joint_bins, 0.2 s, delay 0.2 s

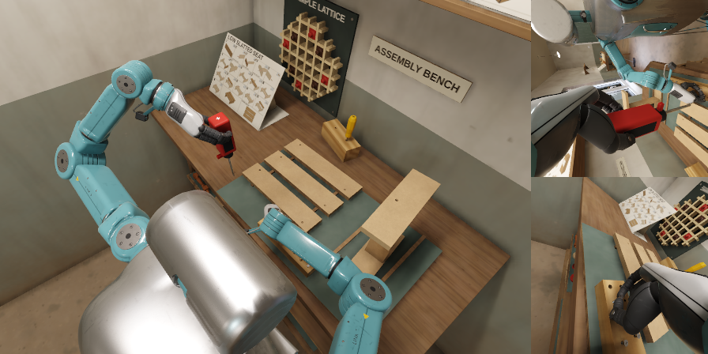R joints 76 -8 -91 85 39 -68 57, 418 192 53, 0 0 -100, 74 67 0, 0, tips 17 40 105, 19 56 107, 7 45 64. L joints 114 91 -56 116 138 -76 -82, 358 309 452, 76 -21 -61, 27 96 0, 36, tips 17 -21 124, 23 -72 126, 7 -72 125. Torso joints 312. Base. Camera 22 -173 959, 46 45 -77, 70 -72 0

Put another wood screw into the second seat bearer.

131 128 132 130 131 124 127 0 129 129 128 128 128 128 128 128 128 128 128 128 128 128 128 128 54 128 128 128 128 128 128 128 128 128 128 128 128 128
